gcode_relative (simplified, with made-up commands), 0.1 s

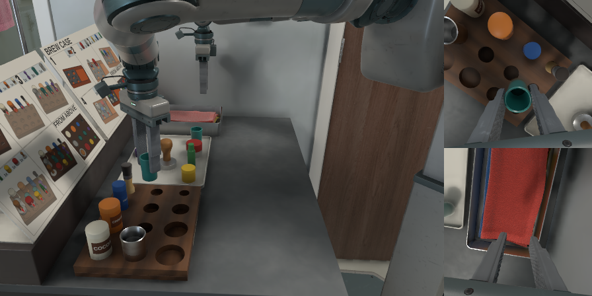R 732 103 144, 0 0 -100, 75 -66 0, 39. L 363 543 145, 0 0 -100, 100 7 0, 40. Base. Camera -319 894 571, 68 -57 -46, -64 -77 1

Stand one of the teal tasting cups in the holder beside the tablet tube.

T2 G91 G1 X-1.1 Y1.1 Z-12.0 A0.0 B0.0 C0.0 S36.2
